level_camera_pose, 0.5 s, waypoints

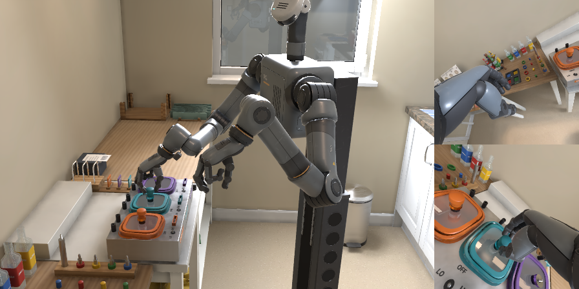R -236 754 1486, 1 100 -1, -99 0 -11, 24, tips 16 28 123, 25 68 125, 6 68 124, -13 41 60. L -2 527 1065, 0 100 1, 96 0 27, 36, tips 17 -20 124, 26 -73 124, 6 -73 124, -13 -40 67. Base. Camera 1767, 0 36 93, 100 -1 0
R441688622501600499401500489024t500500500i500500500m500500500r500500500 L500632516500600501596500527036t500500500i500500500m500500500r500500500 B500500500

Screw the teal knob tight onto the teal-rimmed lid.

R441689621500600499414500550029t500497500i500503500m500502500r500500501 L499632516500600501596500527037
